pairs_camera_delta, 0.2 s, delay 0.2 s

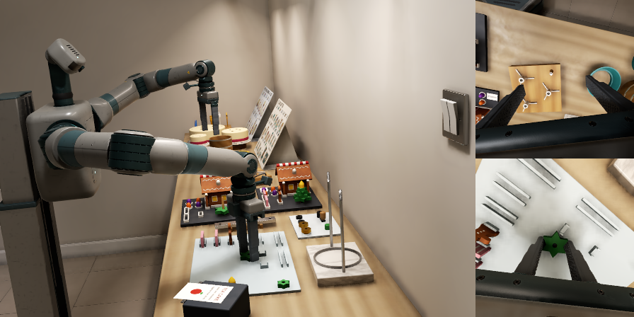R 32 267 1560, 8 97 23, 49 16 -86, 47. L -116 -122 2359, 8 97 23, -40 -18 90, 128. Base. Camera 643, -8 -97 -23

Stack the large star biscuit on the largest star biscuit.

R: position x=-5 y=-38 z=-2 rotation rx=+0.0 ry=+0.5 rz=+0.2 grip=-2 | L: position x=+0 y=+0 z=+0 | base forward=+0 left=+0 turn_left=+0.0
